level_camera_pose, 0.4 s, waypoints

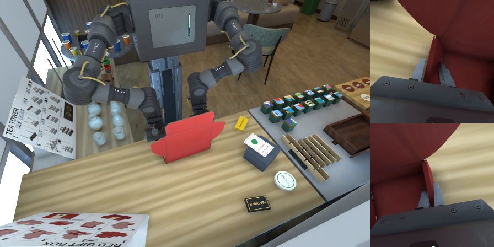R -104 750 502, 17 89 -43, -93 0 -37, 9. L 98 745 583, 18 88 -44, -92 -1 -38, 34. Base. Camera 787, 0 74 67, 100 -1 0
R474687375517589457407500463009 L525686396518588456408499462034 B500500500

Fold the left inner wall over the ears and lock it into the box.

R474687375517588457407500463000 L525686396519588457408501461034
